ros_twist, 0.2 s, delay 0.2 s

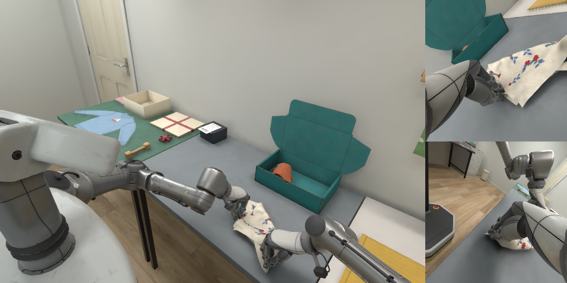R 506 -136 27, -12 16 -98, -15 97 18, 0, tips 18 48 135, 27 55 136, 7 55 137, -12 47 129. L 596 56 17, 0 0 -100, -98 22 0, 0, tips 17 -40 136, 27 -52 135, 7 -56 137, -11 -51 131. Base. Camera 52 -313 724, 63 58 -51, 68 -73 1

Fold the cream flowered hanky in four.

right_twist: {linear: {x: 0.000, y: 0.000, z: 0.000}, angular: {x: 0.00, y: 0.00, z: 0.00}}
right_gripper: {position: 0.000}
right_thumb: {thumb_x: 0.000, thumb_y: 0.000, thumb_z: 0.000}
right_index: {index_x: 0.000, index_y: 0.000, index_z: 0.000}
right_middle: {middle_x: 0.000, middle_y: 0.000, middle_z: 0.000}
right_ring: {ring_x: 0.000, ring_y: 0.000, ring_z: 0.000}
left_twist: {linear: {x: -0.012, y: 0.009, z: 0.059}, angular: {x: 0.00, y: 0.00, z: 0.00}}
left_gripper: {position: 0.001}
left_thumb: {thumb_x: 0.000, thumb_y: 0.006, thumb_z: 0.003}
left_index: {index_x: 0.000, index_y: 0.000, index_z: 0.000}
left_middle: {middle_x: 0.000, middle_y: 0.000, middle_z: 0.000}
left_ring: {ring_x: 0.000, ring_y: 0.000, ring_z: 0.000}
cmd_vel: {linear: {x: 0.000, y: 0.000}, angular: {z: 0.00}}
